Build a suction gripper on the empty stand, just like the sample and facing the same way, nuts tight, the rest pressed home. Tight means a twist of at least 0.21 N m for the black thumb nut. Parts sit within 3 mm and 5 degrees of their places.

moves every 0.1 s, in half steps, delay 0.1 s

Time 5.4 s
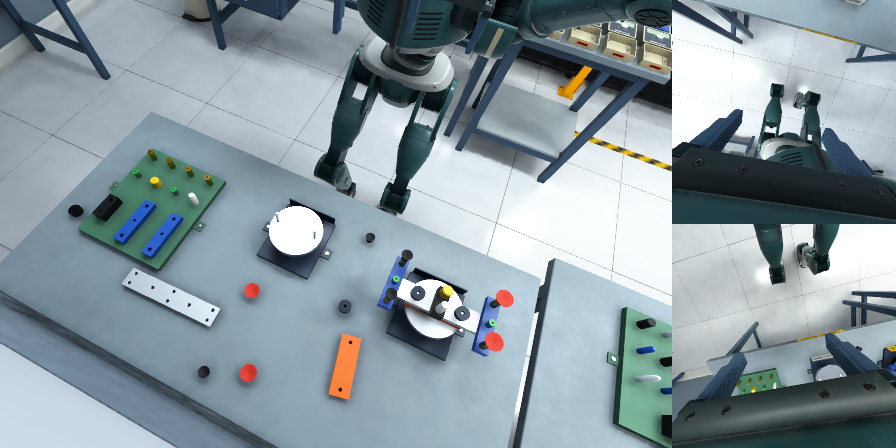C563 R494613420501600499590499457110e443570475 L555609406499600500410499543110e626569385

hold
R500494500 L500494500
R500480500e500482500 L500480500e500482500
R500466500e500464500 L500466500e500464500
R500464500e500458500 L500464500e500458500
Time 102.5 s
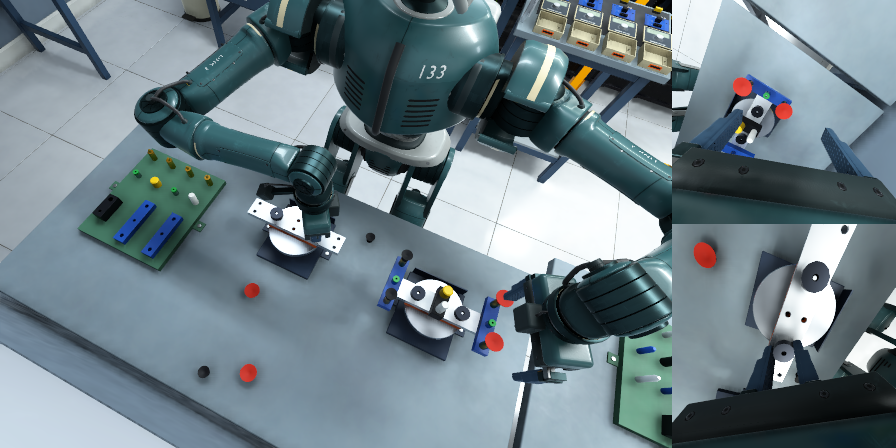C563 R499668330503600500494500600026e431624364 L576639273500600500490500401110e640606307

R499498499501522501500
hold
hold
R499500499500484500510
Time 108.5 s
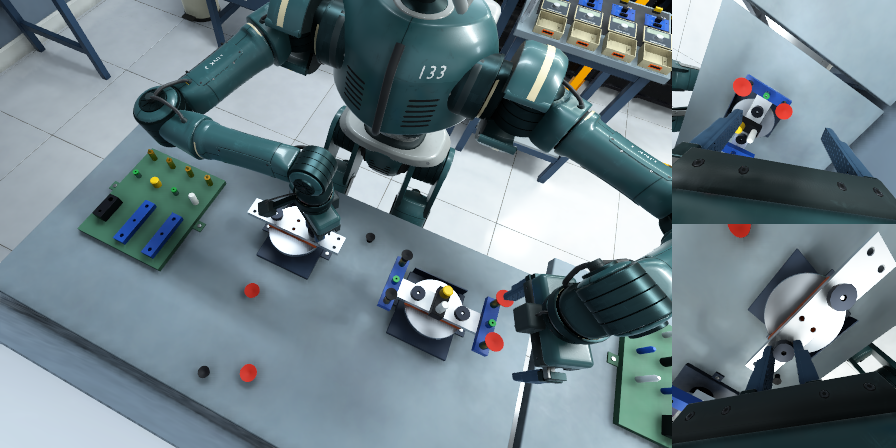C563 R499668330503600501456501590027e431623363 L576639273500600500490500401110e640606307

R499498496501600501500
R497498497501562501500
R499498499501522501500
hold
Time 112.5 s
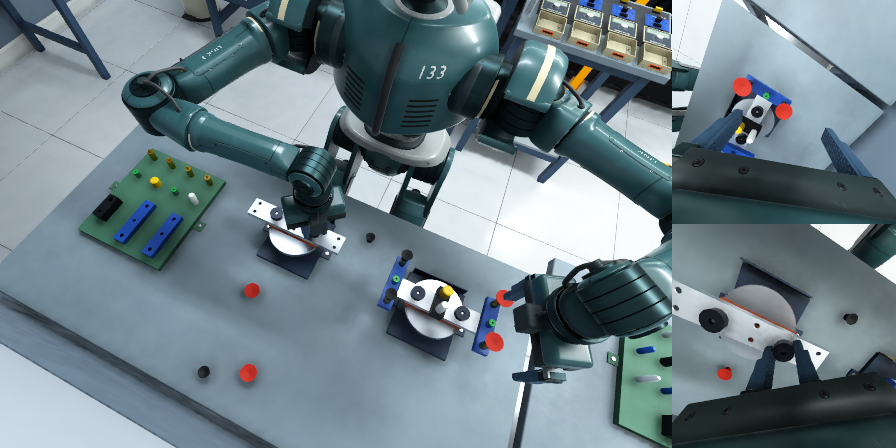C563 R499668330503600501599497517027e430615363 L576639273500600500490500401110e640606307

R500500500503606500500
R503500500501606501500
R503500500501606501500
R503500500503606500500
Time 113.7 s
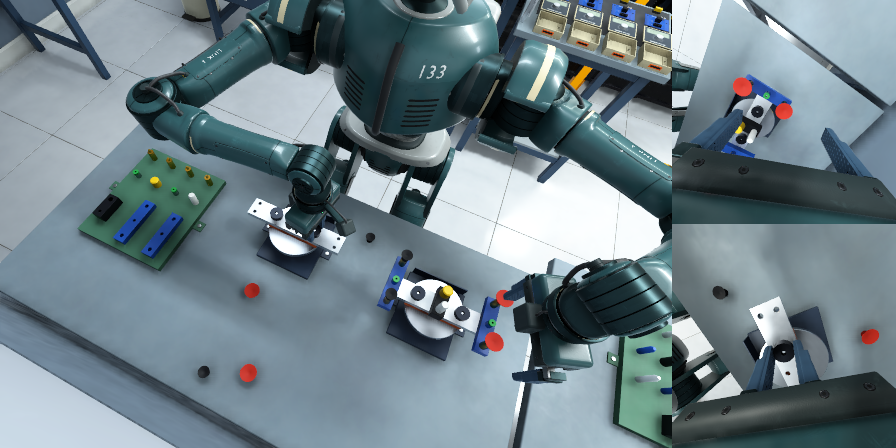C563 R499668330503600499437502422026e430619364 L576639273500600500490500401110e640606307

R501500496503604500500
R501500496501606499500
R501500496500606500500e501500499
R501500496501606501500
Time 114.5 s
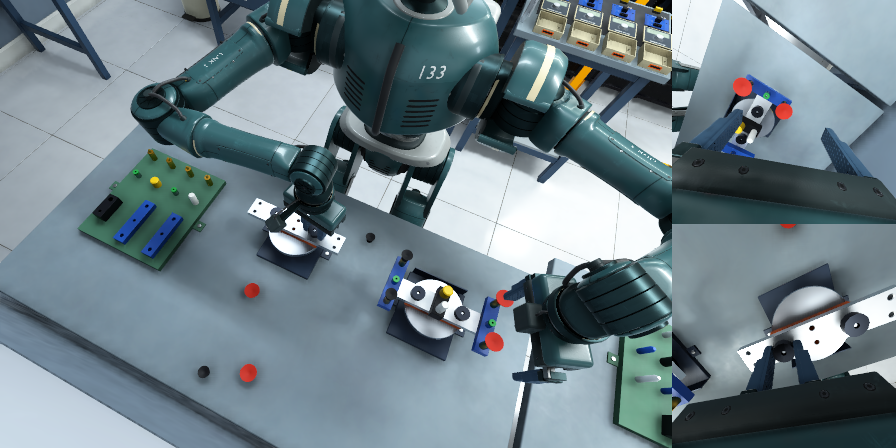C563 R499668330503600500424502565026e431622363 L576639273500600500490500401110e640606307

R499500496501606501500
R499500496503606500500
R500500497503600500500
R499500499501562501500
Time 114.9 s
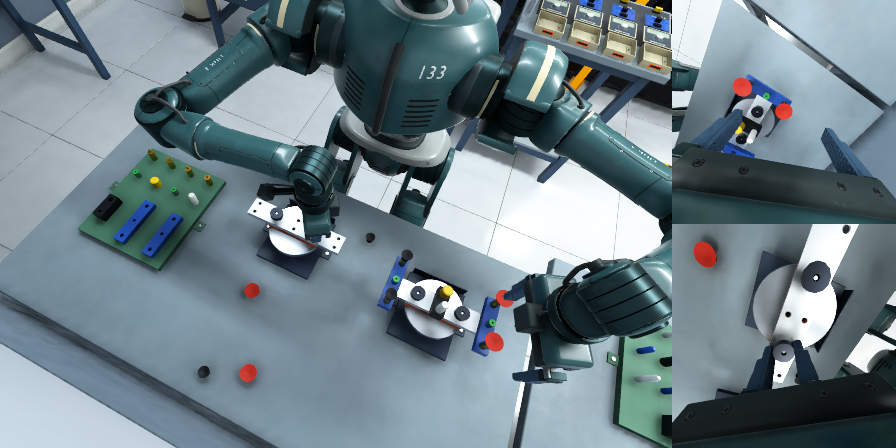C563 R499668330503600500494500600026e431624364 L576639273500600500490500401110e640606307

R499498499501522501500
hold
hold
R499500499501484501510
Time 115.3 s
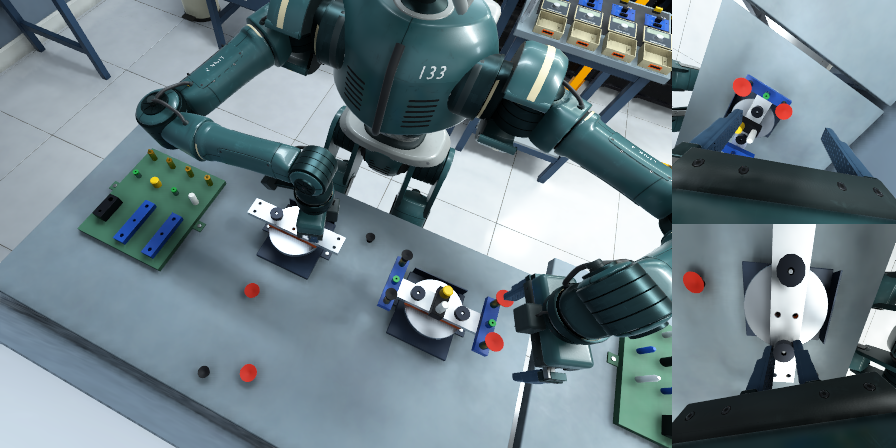C563 R499668330503600500512500599026e431625364 L576639273500600500490500401110e640606307

R499500499500464500500
R500500500500436500500
R500500500500410500500
R500500500500398500500
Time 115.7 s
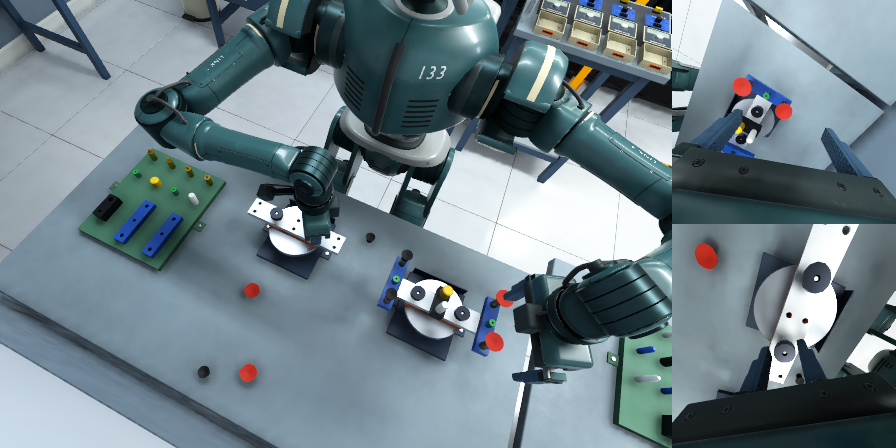C563 R499668330502600500476500597036e431624363 L576639273500600500490500401110e640606307

R500502500499398499500
R500502500499398499500
R500500500499396499500
R500498500497396500500
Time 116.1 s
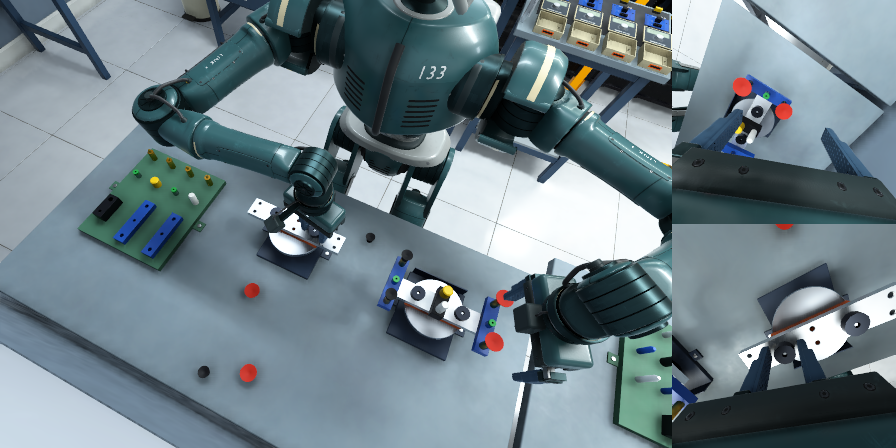C563 R499668330503600500410502543036e431622363 L576639273500600500490500401110e640606307

R500500500497398500500
R500500500500398500500
R500500500500398500500
R501500499497398500500
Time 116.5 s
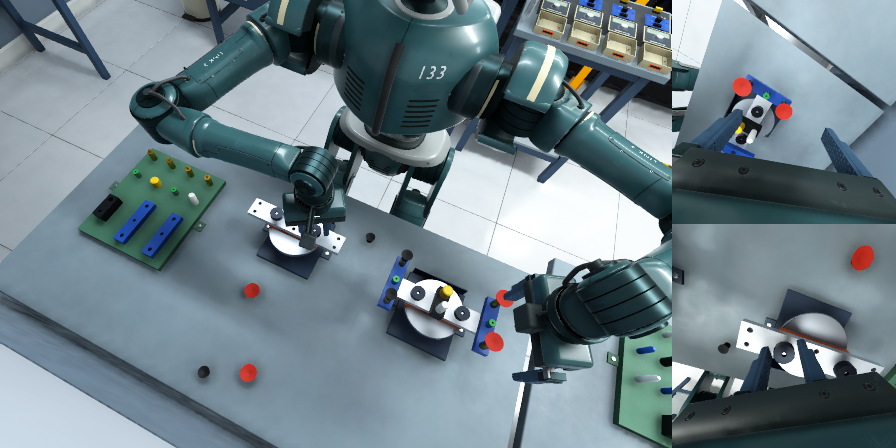C563 R499668330502600500403502477036e431621363 L576639273500600500490500401110e640606307

R500500500497396500500e496486501
R500500500499396499500
R500500500499398499500
R500500500499398499500
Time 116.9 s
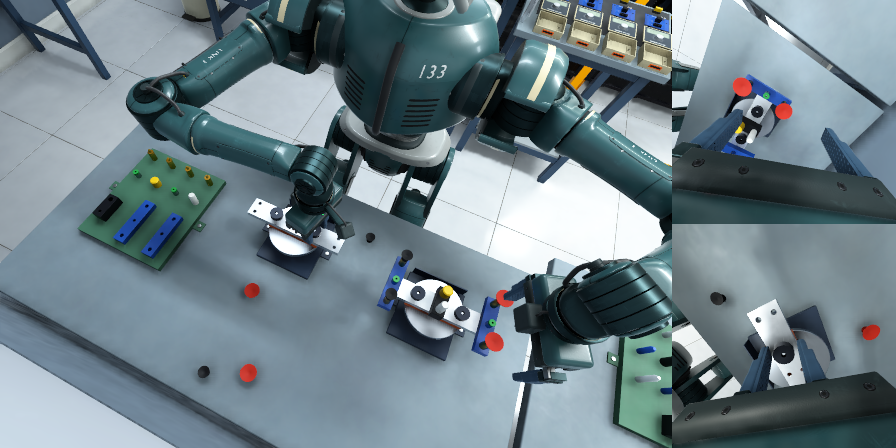C563 R499668330503600499448501415036e430618363 L576639273500600500490500401110e640606307

R500500500500396500500
R500500500499396501500
R500500500499398499500
R500500500499398499500
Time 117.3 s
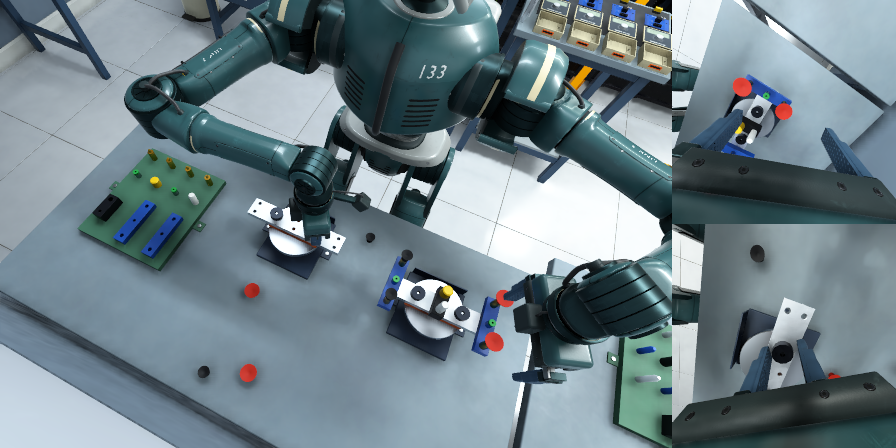C563 R499668330503600499524499403036e430617363 L576639273500600500490500401110e640606307

R500500500499398499500
R500500500497396500500
R500500500497396500500
R500500500500398500500
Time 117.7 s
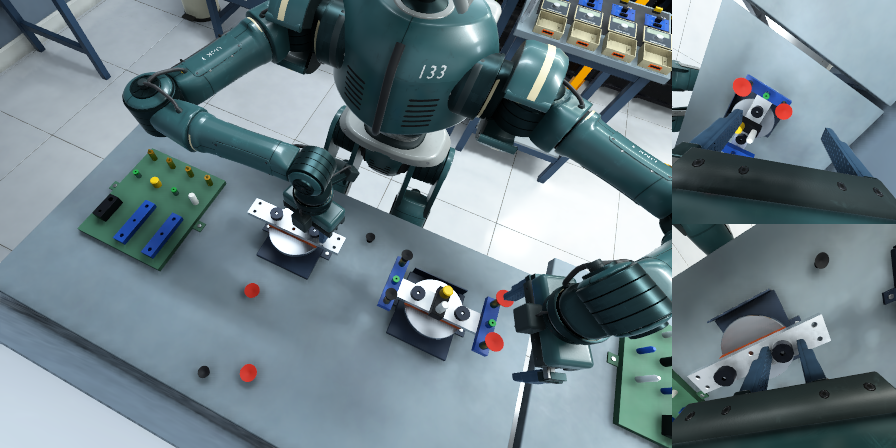C563 R499668330504600499585497448036e430616363 L576639273500600500490500401110e640606307

R500500500500398500500
R500500500497396500500
R500500500497396500500
R500500500499398499500
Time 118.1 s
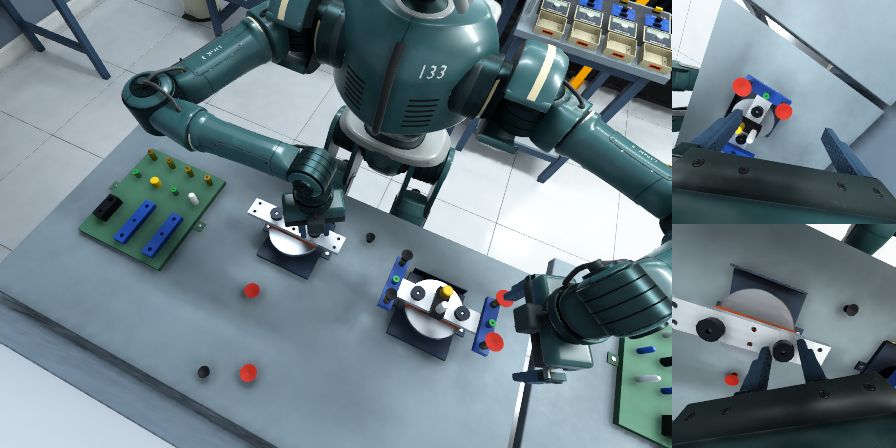C563 R499668330503600500597497523036e430616363 L576639273500600500490500401110e640606307

R500500500500412500479
R500500500500484500500
R501500501500564500500
R499500499501600501500
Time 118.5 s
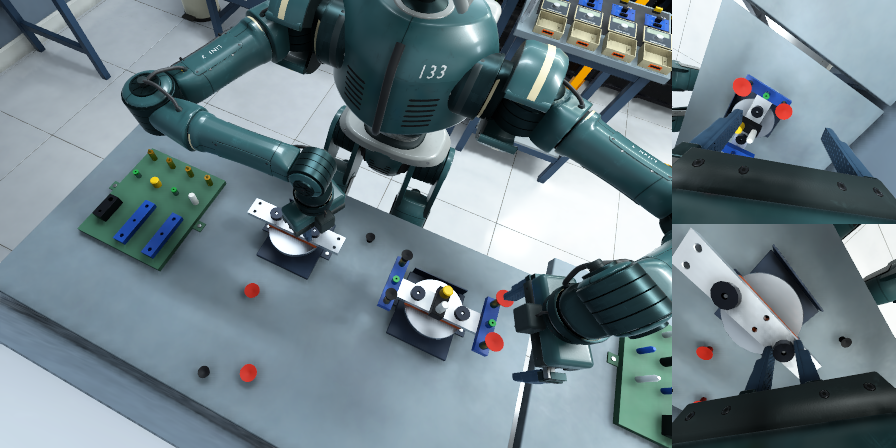C563 R499668330503600500585497553028e430615363 L576639273500600500490500401110e640606307

R500500500503606500500e500498500
R500500500501606501500
R501500499501606501500
R501500499501606499500
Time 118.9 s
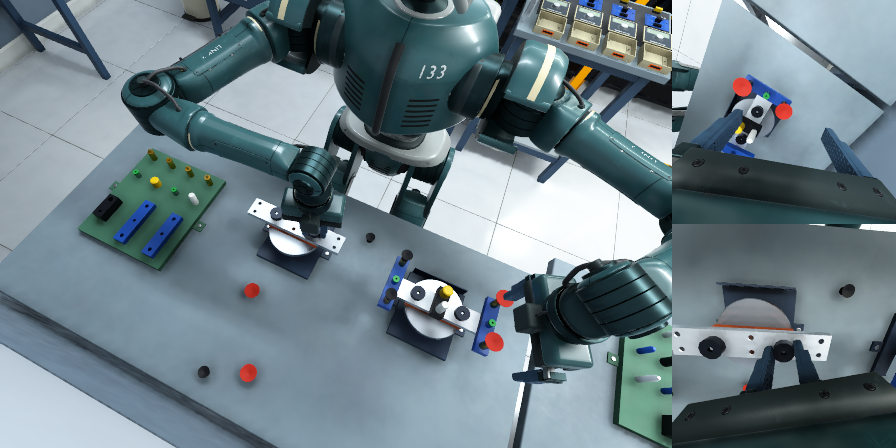C563 R499668330503600500597497476027e430615363 L576639273500600500490500401110e640606307

R501500499501606499500
R501500499501606499500
R501498499500606500500
R503498497501606501500
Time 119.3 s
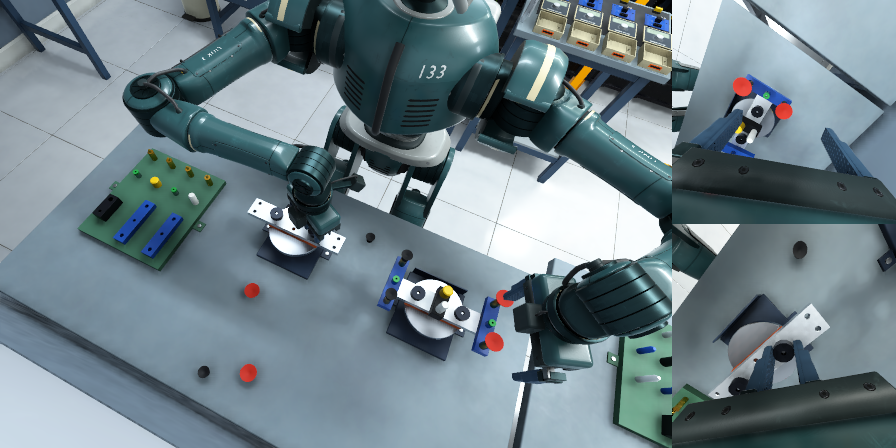C563 R499668330503600499550498414027e429617364 L576639273500600500490500401110e640606307

R503498497503606500500
R503498497501606499500
R503498497500608500500
R503498497500606500500
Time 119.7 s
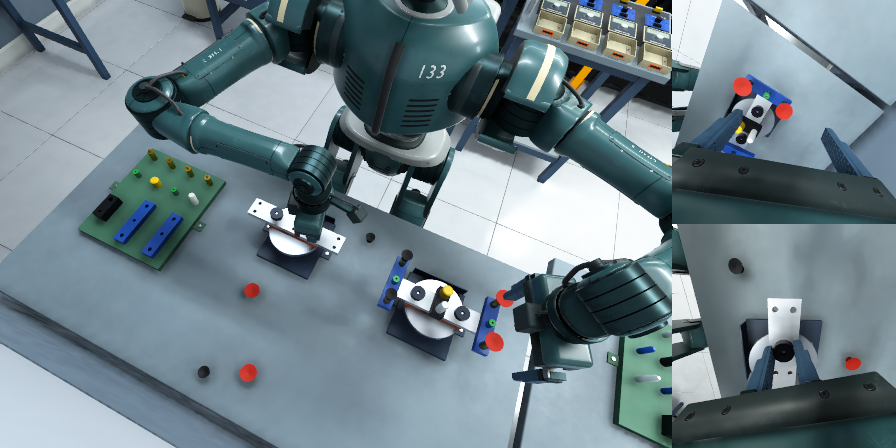C563 R499668330502600499473500404027e430618363 L576639273500600500490500401110e640606307

R503498497500606500500e503500497
R503498494501606499500
R503498494501606499500
R501498496500606500500
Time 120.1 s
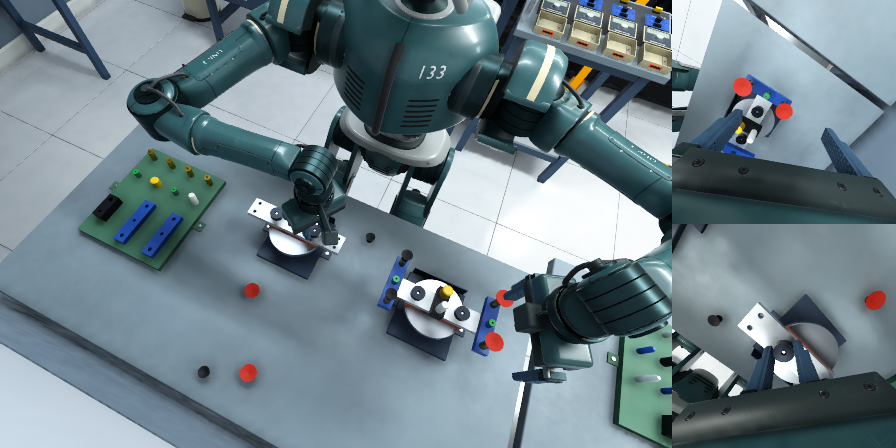C563 R499668330502600500407502462027e430620363 L576639273500600500490500401110e640606307

R501498496500606500500
R500498494500608500500
R500498494500606500500
R501498499500596500500
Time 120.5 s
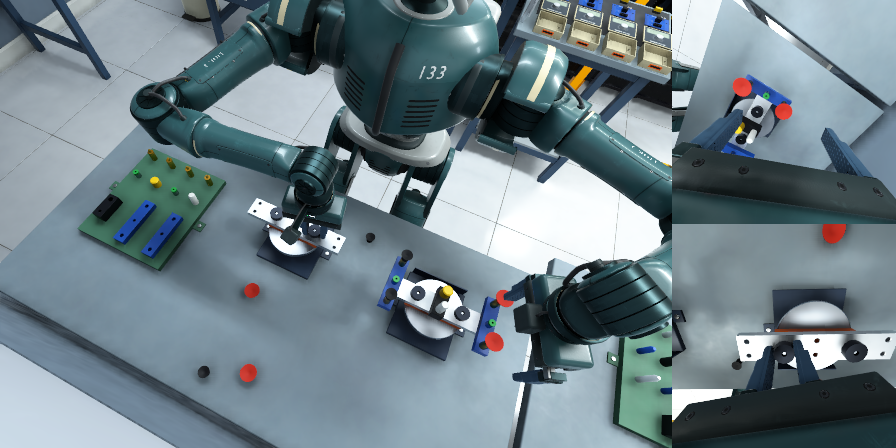C563 R499668330502600500405502531027e431621363 L576639273500600500490500401110e640606307

R501498499501580499500
R501498499501548499500
hold
R503498500500506500500
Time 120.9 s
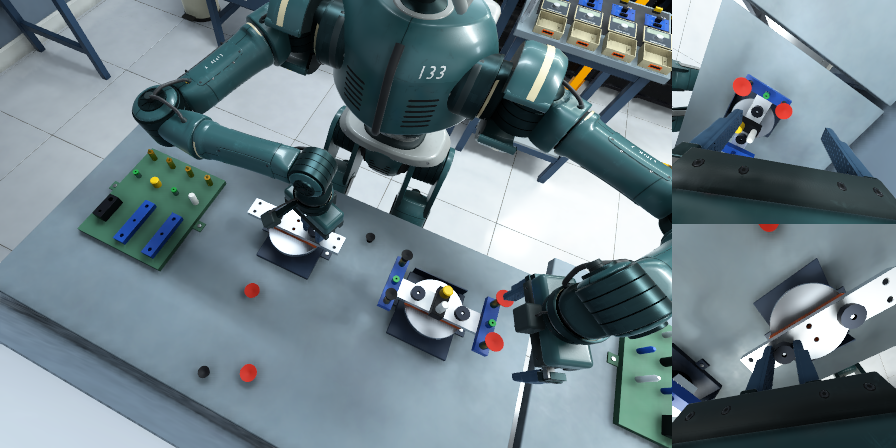C563 R499668330502600500429501570027e431623363 L576639273500600500490500401110e640606307

hold
hold
R503498500500502500510
hold
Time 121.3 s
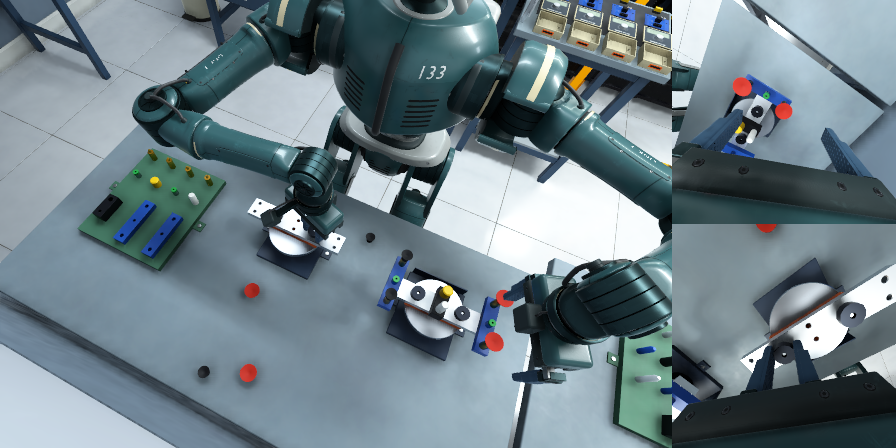C563 R499668330502600500430501571027e431623363 L576639273500600500490500401110e640606307

hold
hold
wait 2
R500482500
R493466501
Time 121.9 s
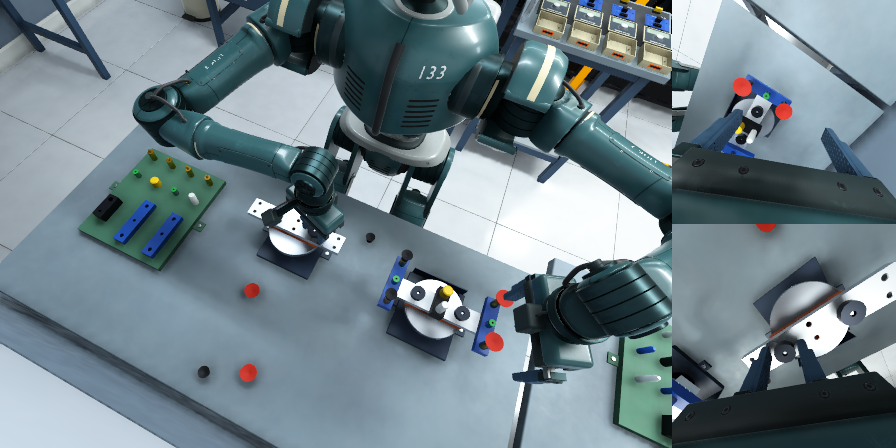C563 R499668330502600500430501572037e431623363 L576639273500600500490500401110e640606307

R466462512500498500500
R437470525500496500489
R415486532
R407502535500498500500
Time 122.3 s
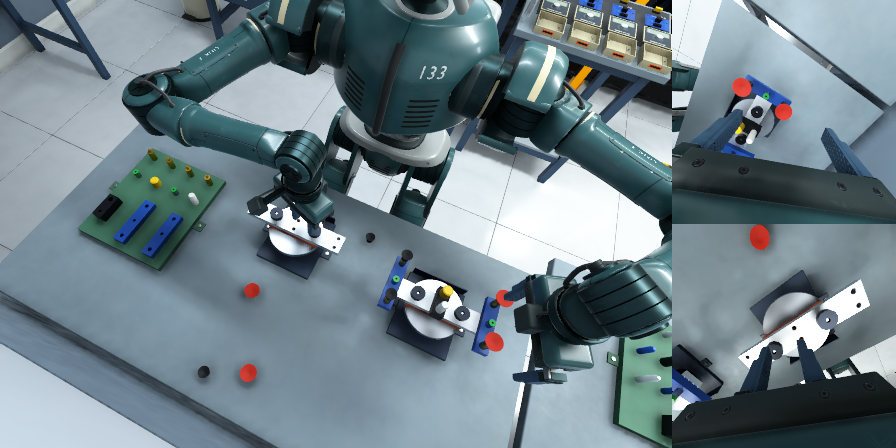C563 R492661332502600500429501571031e426619368 L576639273500600500490500401110e640606307

R406510536501496501500e448496592
R408512536501496501500e455488594
R408512536e461492599
R406510536501496501500
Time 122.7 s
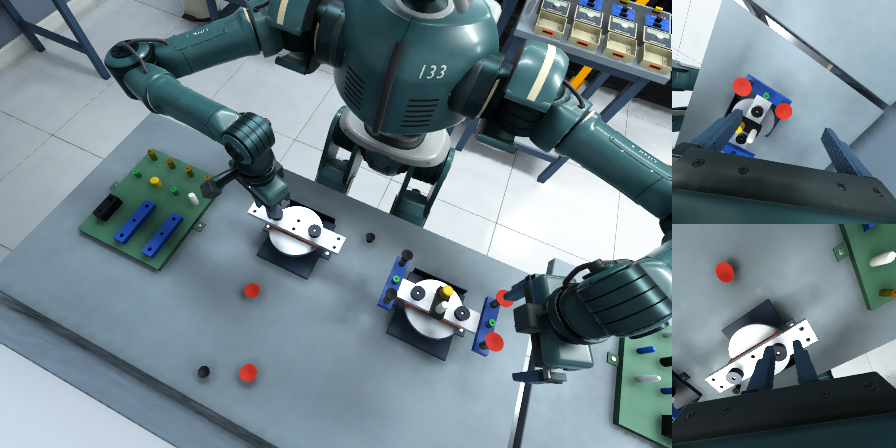C563 R472662340502600500428501569026e414617389 L576639273500600500490500401110e640606307

R406510536
R406510536500498500500
R406510536500496500500
R407512535
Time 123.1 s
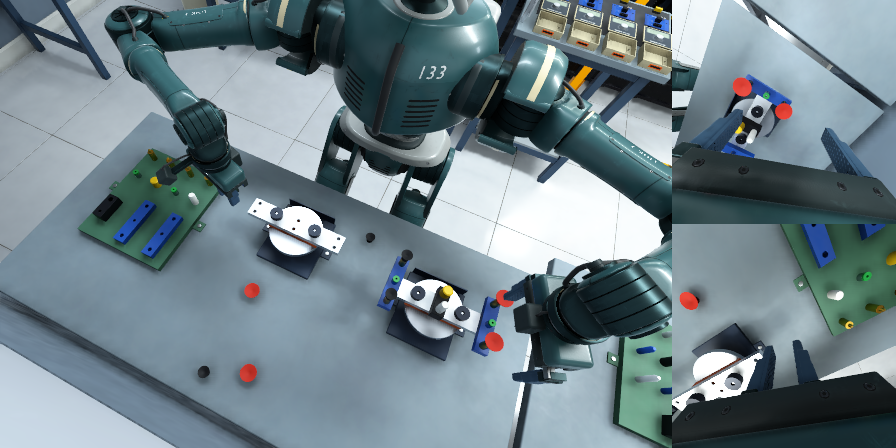C563 R451664348502600500426501567026e409616411 L576639273500600500490500401110e640606307

R407512535501498501500
R407512535501496501500
R408516536
R414522533499498501500
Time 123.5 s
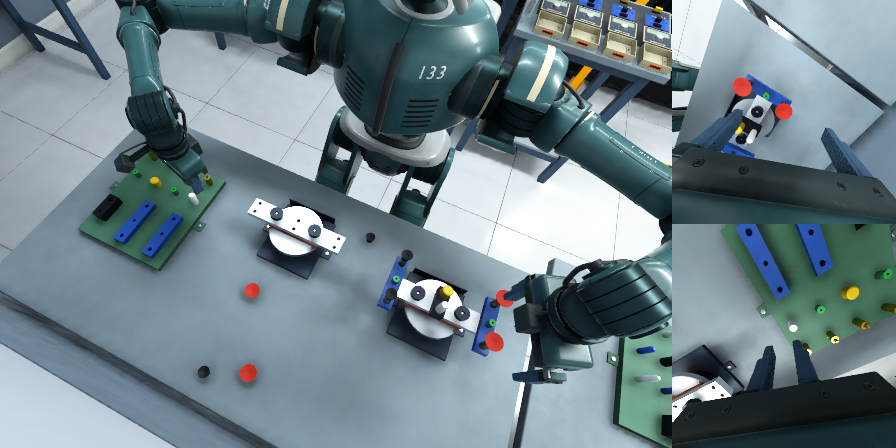C563 R430667355501600500424501565026e410614428 L576639273500600500490500401110e640606307

R435536526499498501500
R459546516501498501500
R479542507501498501500
R493530501
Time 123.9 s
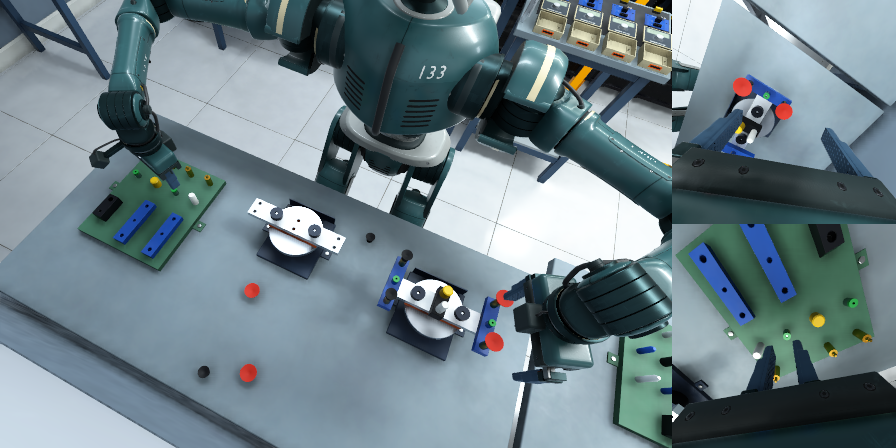C563 R415675361501600500423501564026e411613436 L576639273500600500490500401110e640606307

R500514500
hold
hold
R500500500
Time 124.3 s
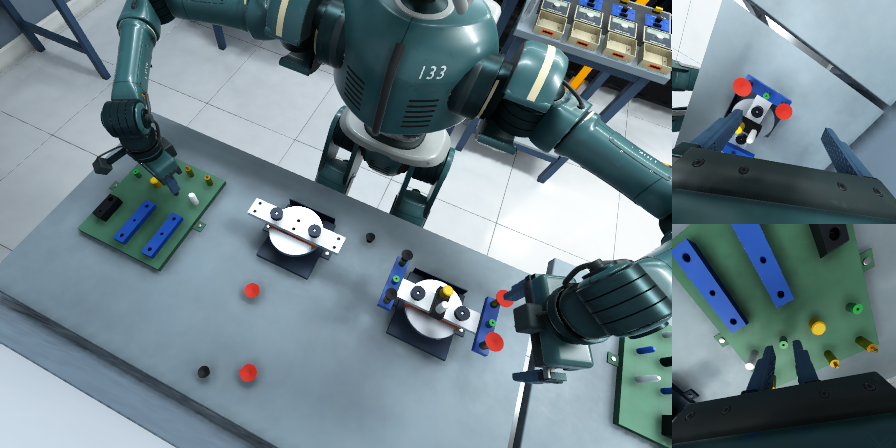C563 R414679361500600500423500564026e411614436 L576639273500600500490500401110e640606307

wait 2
R501512499
R503524500
R503528500
R500528500
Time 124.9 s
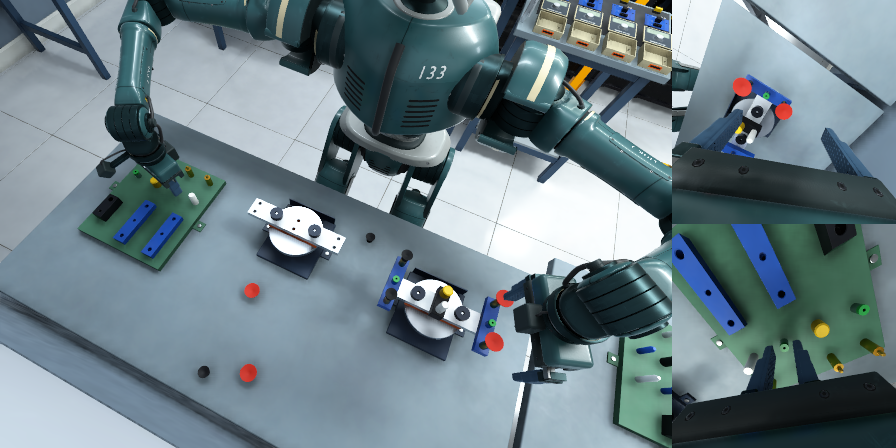C563 R415682361500600500423500564026e411614436 L576639273500600500490500401110e640606307

R500522500
R500514500
R500508500
hold
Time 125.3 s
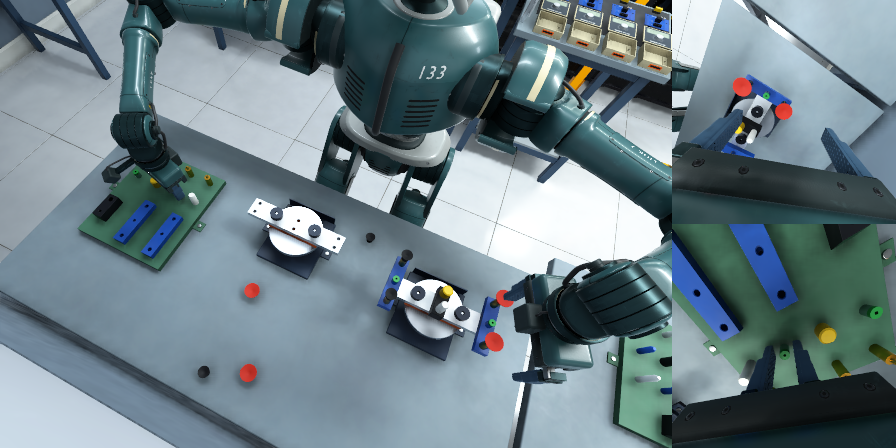C563 R415686361500600500423500564026e411615435 L576639273500600500490500401110e640606307

hold
R500500500500502500474
hold
R500500500500500500500
hold
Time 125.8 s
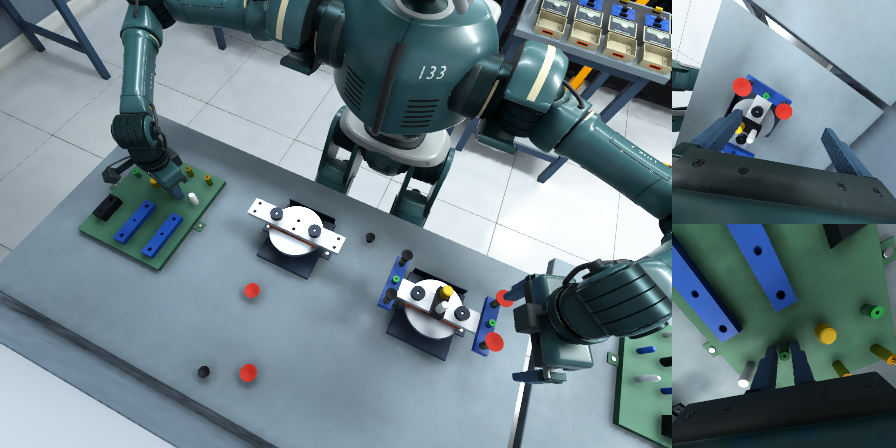C563 R415686361500600500424500564015e411615435 L576639273500600500490500401110e640606307

hold
hold
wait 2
R500490500
R501478496
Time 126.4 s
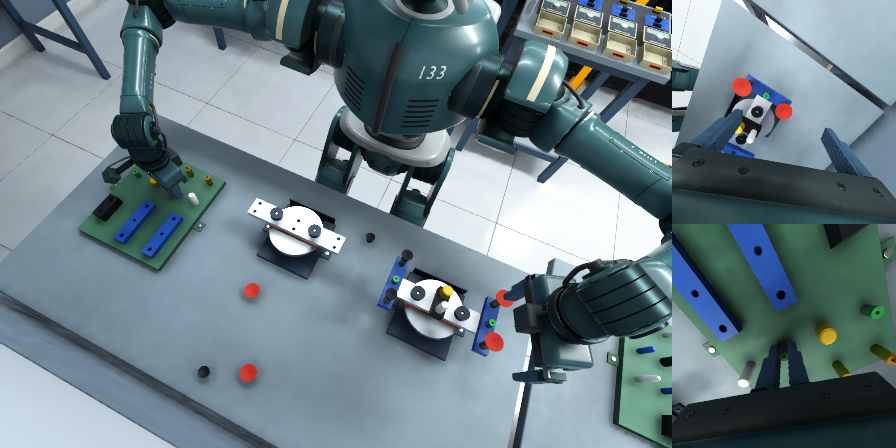C563 R415686361500600500423500564012e411615435 L576639273500600500490500401110e640606307

R500470475
R498464451e491504455
R497466424501500501500e488504427
R496470407e491510410
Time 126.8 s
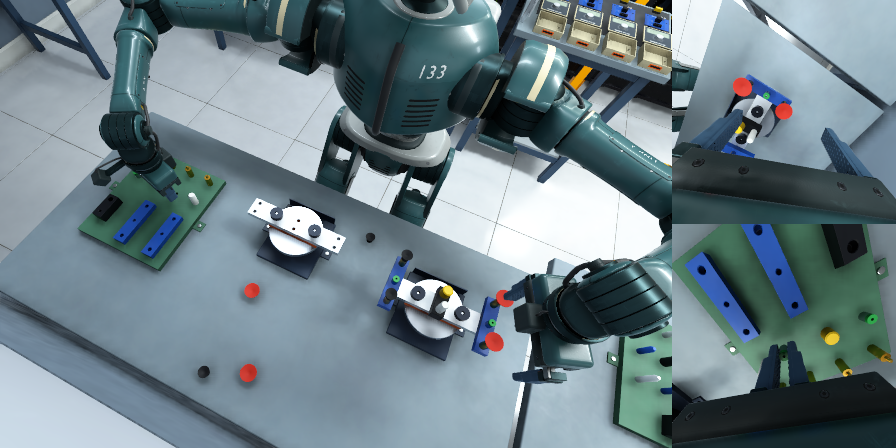C563 R414679354500600500423500564012e410615431 L576639273500600500490500401110e640606307

R498476408
R498484422
R498498445
R498510470
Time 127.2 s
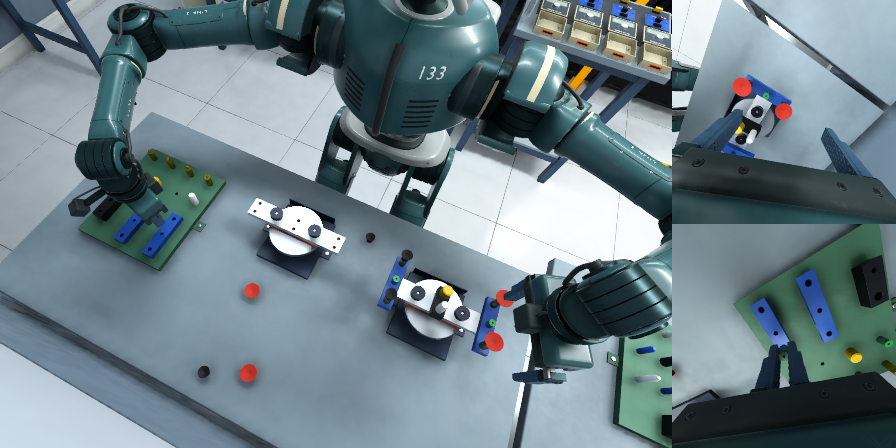C563 R414675335500600501423499564012e409618412 L576639273500600500490500401110e640606307

R500516489
R500516497
R500510500
hold
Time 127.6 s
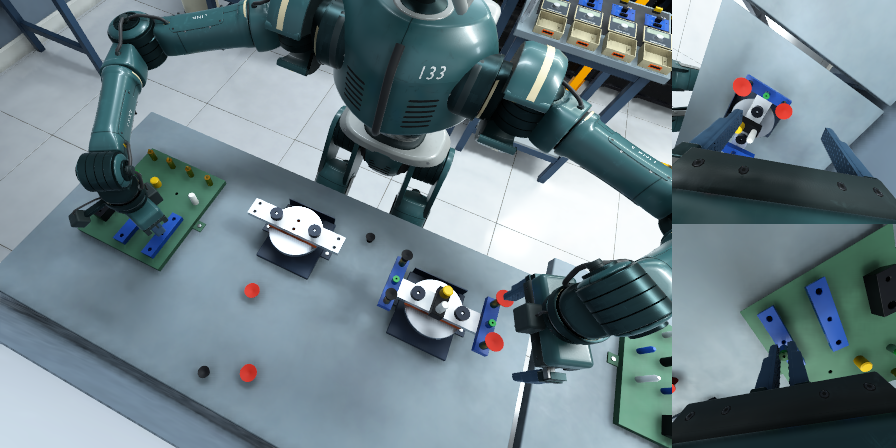C563 R414678333500600501423499564012e410619408 L576639273500600500490500401110e640606307

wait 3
R500502500
R500506500
R500508500
R501508501
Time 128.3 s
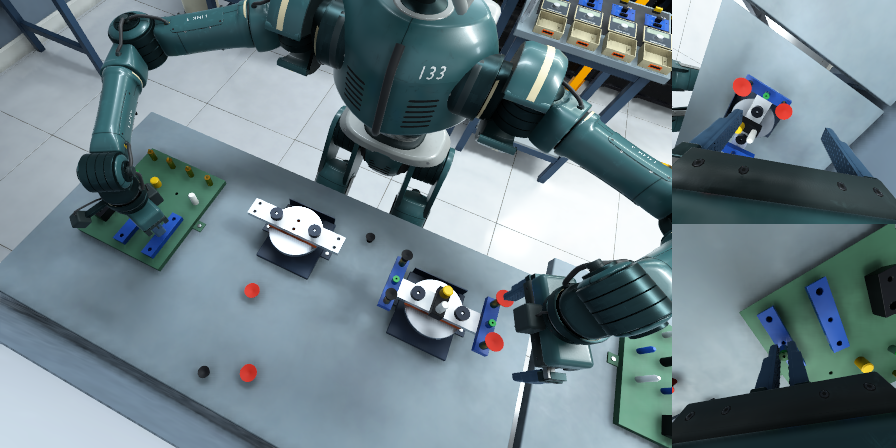C563 R414679333500600500423499564012e410619408 L576639273500600500490500401110e640606307

R501508501
R500510500
R500510500
R500510500
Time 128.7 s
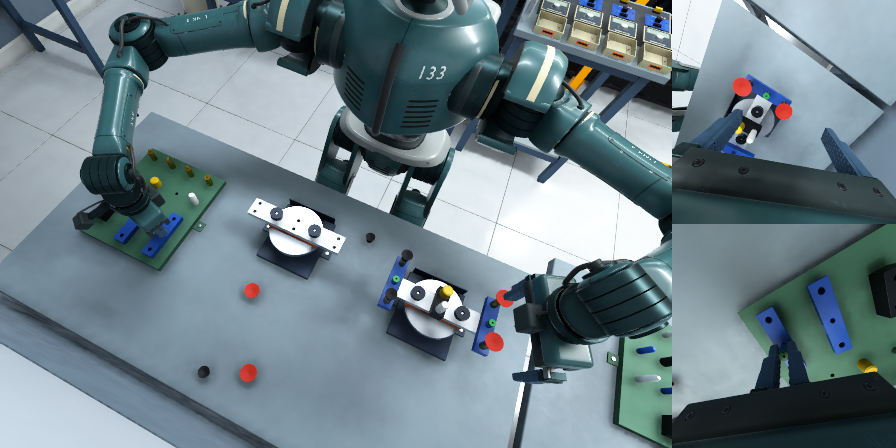C563 R414680333500600500423499564012e410620408 L576639273500600500490500401110e640606307

R500510500
R500512500
R500510500
R500512500
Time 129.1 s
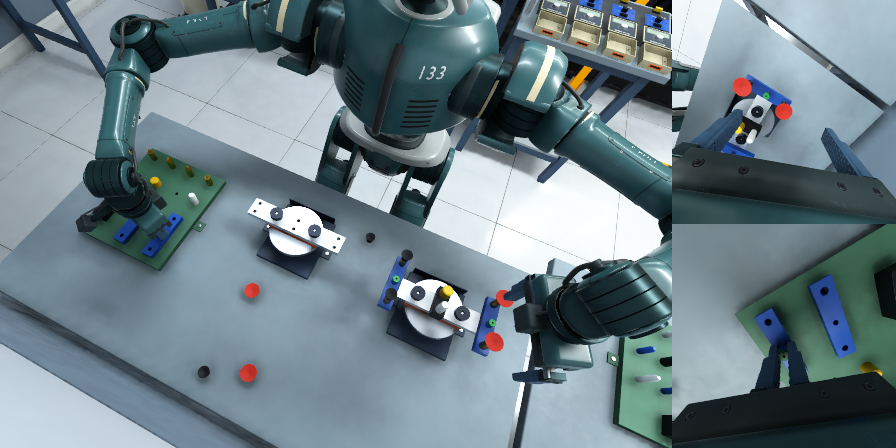C563 R414682333500600500423499564012e410621408 L576639273500600500490500401110e640606307

R500516500
R500522500
R500524500
hold
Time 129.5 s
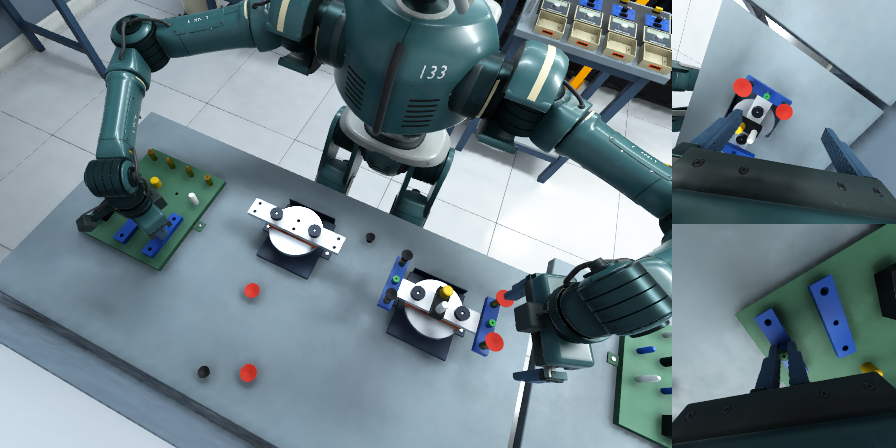C563 R414683333499600500423499564012e410621408 L577639273500600500490500401110e640606307

hold
hold
R501524501
R501528501
